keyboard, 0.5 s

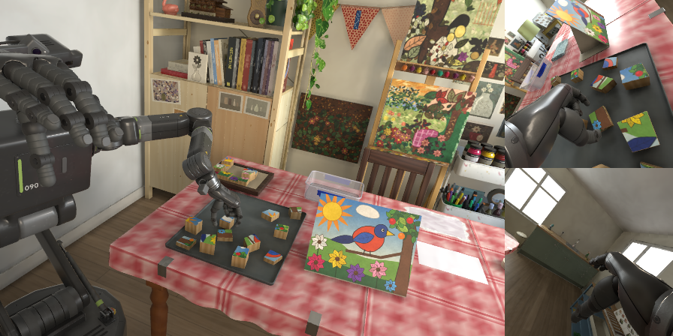R -160 152 319, 56 77 -31, 70 -63 -32, 96, tips 15 -12 123, 21 106 124, 4 106 125, -13 107 122, -28 104 102. L -8 644 966, 0 100 0, -99 0 -13, 36, tips 15 -12 124, 15 -82 126, 7 -44 74, -10 -40 66, -21 -39 59. Base. Camera 702, 5 41 91, 99 -12 0

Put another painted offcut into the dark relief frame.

L> d1 f31 x7 thumb 0 -6 0 index 0 5 0
